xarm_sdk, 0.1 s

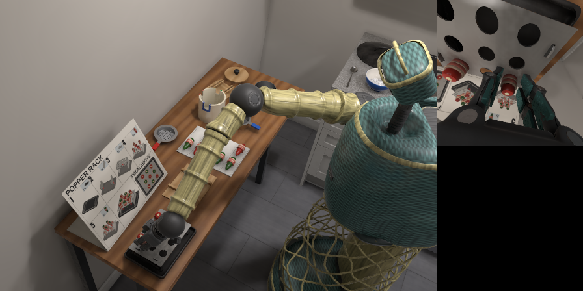R 882 224 93, 43 -26 -86, 50 86 0, 38. Base. Camera 716 1006 1464, -5 -67 -74, -100 1 6
arm.set_servo_cartesian([881.5, 223.9, 93.3, -179.8, 30.3, 149.8])
arm.set_gripper_position(287)
base.move(0.0, 0.0, 0.0)

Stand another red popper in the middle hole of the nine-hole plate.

arm.set_servo_cartesian([881.8, 223.9, 102.0, -180.3, 29.8, 148.6])
